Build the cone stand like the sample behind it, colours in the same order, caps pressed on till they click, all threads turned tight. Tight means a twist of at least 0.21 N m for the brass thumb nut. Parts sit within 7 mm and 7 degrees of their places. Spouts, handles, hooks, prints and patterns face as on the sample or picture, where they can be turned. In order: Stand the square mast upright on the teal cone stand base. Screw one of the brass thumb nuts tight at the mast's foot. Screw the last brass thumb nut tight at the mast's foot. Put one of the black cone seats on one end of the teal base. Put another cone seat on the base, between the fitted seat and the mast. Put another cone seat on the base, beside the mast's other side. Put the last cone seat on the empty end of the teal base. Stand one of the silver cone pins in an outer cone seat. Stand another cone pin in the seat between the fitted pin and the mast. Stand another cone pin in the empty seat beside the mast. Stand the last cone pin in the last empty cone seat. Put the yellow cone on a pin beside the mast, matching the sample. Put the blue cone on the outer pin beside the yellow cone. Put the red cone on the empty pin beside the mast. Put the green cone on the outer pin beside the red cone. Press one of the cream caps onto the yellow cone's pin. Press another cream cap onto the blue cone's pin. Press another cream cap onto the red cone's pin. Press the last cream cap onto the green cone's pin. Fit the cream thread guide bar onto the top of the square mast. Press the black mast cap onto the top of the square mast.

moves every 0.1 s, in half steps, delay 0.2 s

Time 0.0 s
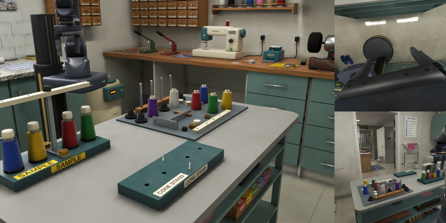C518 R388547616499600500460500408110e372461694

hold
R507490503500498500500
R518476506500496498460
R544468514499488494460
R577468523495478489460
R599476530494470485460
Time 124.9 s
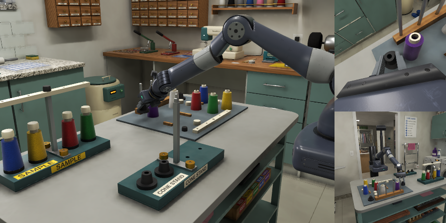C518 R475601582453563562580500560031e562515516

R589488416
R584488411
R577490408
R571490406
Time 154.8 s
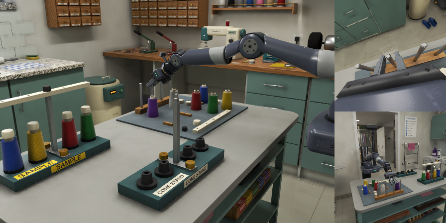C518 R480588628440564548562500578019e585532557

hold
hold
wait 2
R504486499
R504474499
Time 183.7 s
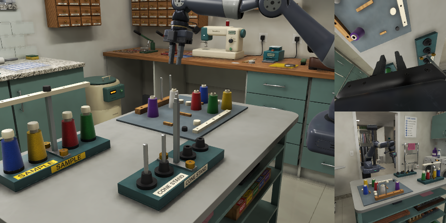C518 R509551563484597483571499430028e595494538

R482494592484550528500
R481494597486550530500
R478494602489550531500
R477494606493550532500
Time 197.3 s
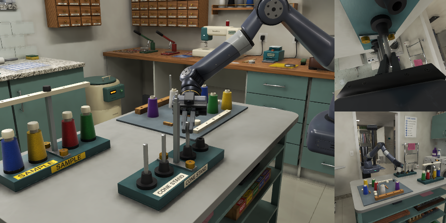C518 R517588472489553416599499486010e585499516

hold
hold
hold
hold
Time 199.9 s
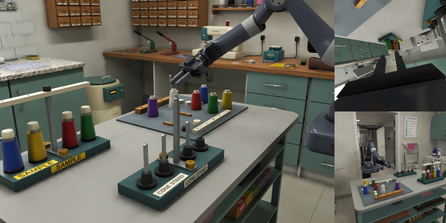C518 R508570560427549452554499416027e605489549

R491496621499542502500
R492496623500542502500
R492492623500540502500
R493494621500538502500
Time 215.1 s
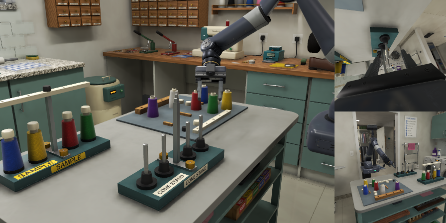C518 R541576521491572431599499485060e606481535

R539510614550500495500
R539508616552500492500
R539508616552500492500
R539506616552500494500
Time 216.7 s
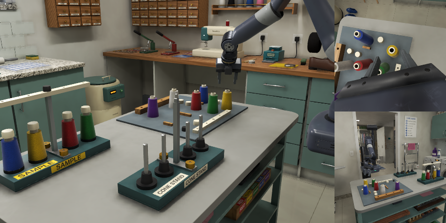C518 R573583620508585551599500485060e618478547

R501514504
R502504500
hold
hold
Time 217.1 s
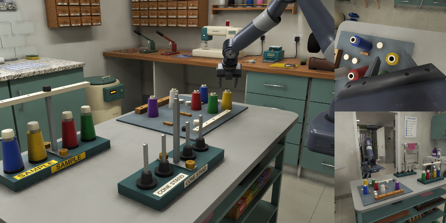C518 R575589625508583555599500485060e616482551

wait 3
R500500498
hold
hold
R502498500
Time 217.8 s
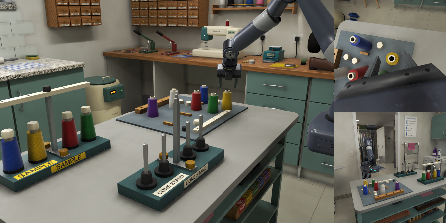C518 R575589624508583555599500485060e616482551

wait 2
R502506500
R502518500
R502532500
R501542498
R501542498
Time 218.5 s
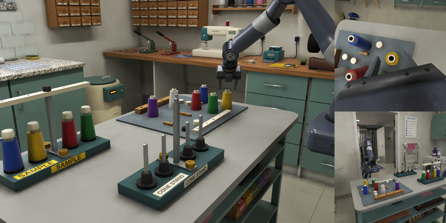C518 R575592624508583555599500485060e615483552

R502534500
R502520500
R502510500
R502504500
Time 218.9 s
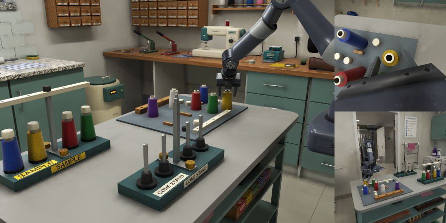C518 R575600624508583555599500485060e612487555

hold
hold
R502498500502500500460
R502498500502500500460
R501500498500500500460
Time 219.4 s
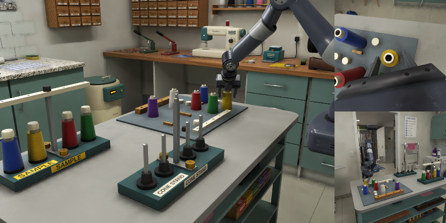C518 R575601624508583555599500486060e611488555

R501500498500500500460
R501500498500500500490
R502500500500500500490
R502500500498500500490
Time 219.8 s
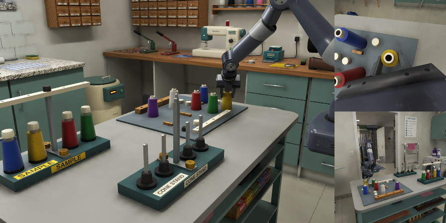C518 R575601624509583555599500485044e611488555

hold
hold
hold
hold
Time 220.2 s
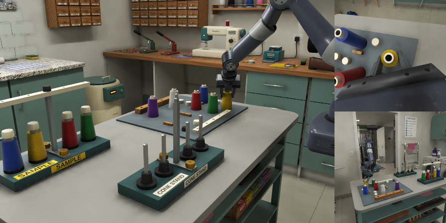C518 R575601624508583555599500486044e611488555

R502488500
R502474500
R502450500
R502428500
R495408497
R484398493500498500500
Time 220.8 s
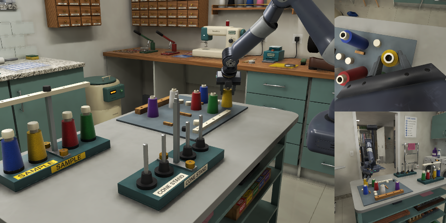C518 R575596624509583555599499485044e613485553

R452414480500494500500
R422442465500492500500
R403464453502490500500
R399480445502488501500
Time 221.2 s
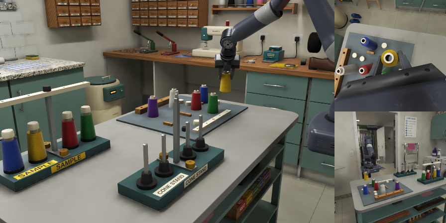C518 R570576622507583555599500488044e618478546

R400486439500486502500
R401488437500484500500
R405488434500484500500
R408486429500484502500
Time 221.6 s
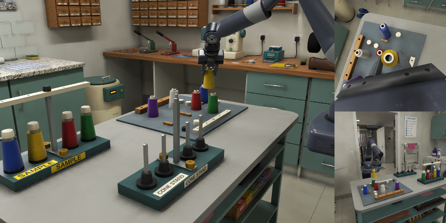C518 R548571611502583556600500496044e610481540

R413486426499482502500
R414486423498482500500
R418486420500482500500
R420486414500480500500
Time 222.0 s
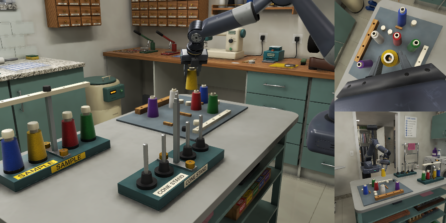C518 R526568596495583555600500509044e601485534

R426484410500480502500
R432484409500480502500
R437484404500480500500
R444486398500480500500
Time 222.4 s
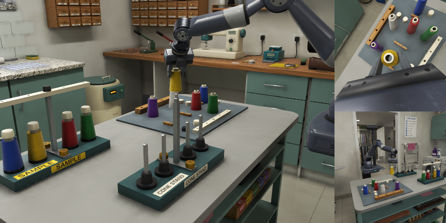C518 R508565577487583554597500523044e594490526

R453484394500480500500
R459484395500480500500
R466484391499480502500
R474486387499480502500
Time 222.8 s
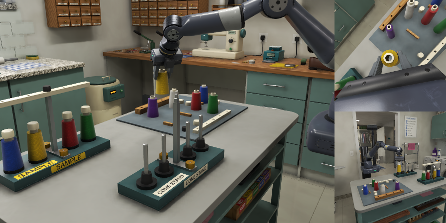C518 R493562552479583552592499539044e588495514

R482484387500480500500
R486484386500480500500
R494486384500480500500
R500484383500482500500
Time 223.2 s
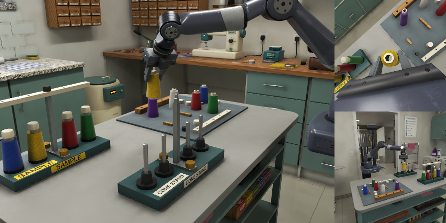C518 R488560530472583548586499551044e588496506

R506484386500482500500
R512486384498482500500
R516486383498484500500
R518486385500484500500
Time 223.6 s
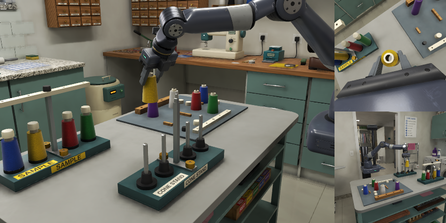C518 R486557504465583544577499563044e589495495

R523488386500486500500
R527488387500486500500
R532492390500488500500
R534498398500490500500
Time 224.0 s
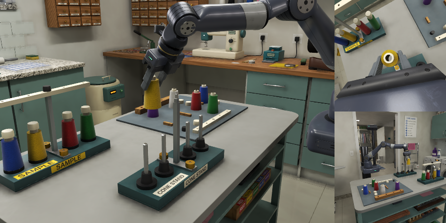C518 R490554478460583539569499572044e592495484

R530512417498492500500
R526528443498494500500
R516532472
R508526490500498500500
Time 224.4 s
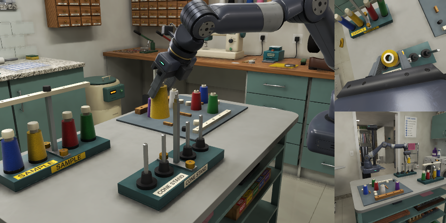C518 R497556454457583535563500578044e596496473

R504520499
R502514501
R502506501
R502500501
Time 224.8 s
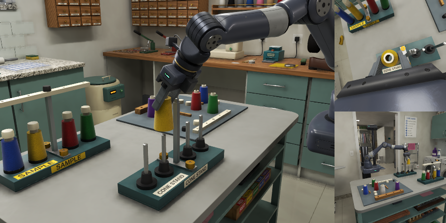C518 R498561452457583535562500578044e596497473

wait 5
R503498503
hold
hold
hold
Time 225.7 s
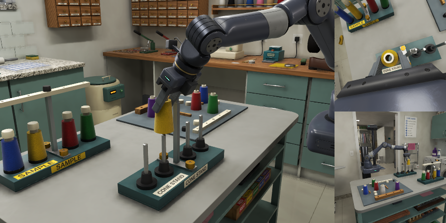C518 R498562452457583535562500578044e596497473

R500506500
R500514500
R502516501
R502516501500500502500
R502516501
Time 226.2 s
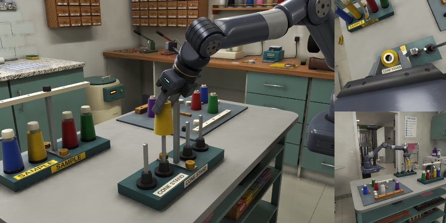C518 R498565452457583535562500578044e596498472

R502516501
R502510501
hold
hold
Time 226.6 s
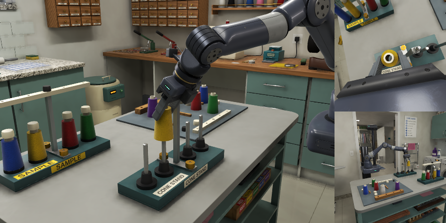C518 R498568452456583535562500578044e595499472

hold
R502518501
R502538501
R500548500
R502550500
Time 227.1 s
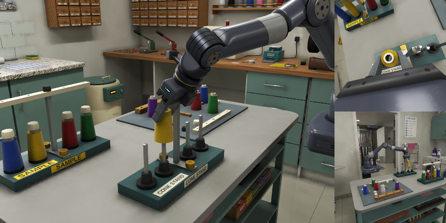C518 R498570452456583535562500578044e595499472

R502550501
R502548501
R502548501
R502544501
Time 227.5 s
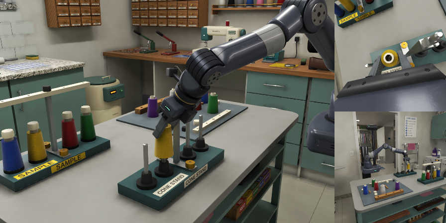C518 R498582452456583535562500578044e593503471

R502532501
R502518500
R502508500
hold
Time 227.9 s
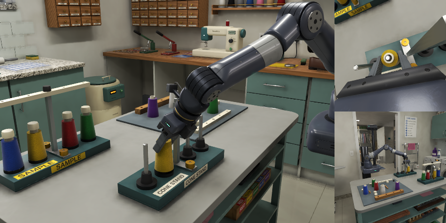C518 R498591452456583535562500578044e591507470

hold
R502500501500500500511
hold
hold
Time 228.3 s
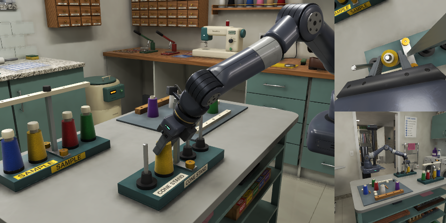C518 R498593452456583535562500579046e591508469

hold
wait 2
R502476501
R502450501
R502418501
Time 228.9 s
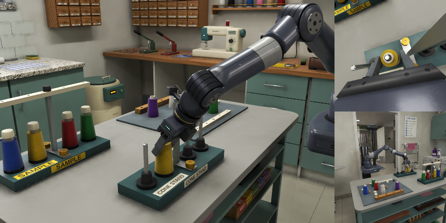C518 R498593452456583535562500579055e591508469

R502396501500500500506
R500384502
R502386501
R503402505
